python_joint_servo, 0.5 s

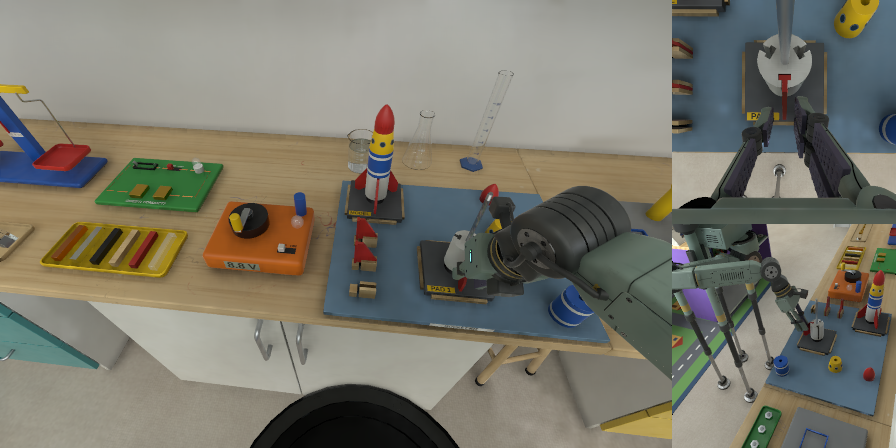R joints 111 104 -77 142 -84 66 33, 558 -171 92, 41 2 -91, 4 -100 0, 24. Torso joints 570. Base. Camera 235 11 538, 67 10 -74, 14 -99 0
arm.servo_j([1.939, 1.814, -1.339, 2.475, -1.464, 1.152, 0.573])
arm.gripper.move(0.024)
torso.move(0.570)
base.move(0.000, 0.000, 0.000)

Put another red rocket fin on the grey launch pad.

arm.servo_j([1.921, 1.724, -1.212, 2.418, -1.216, 1.265, 0.055])
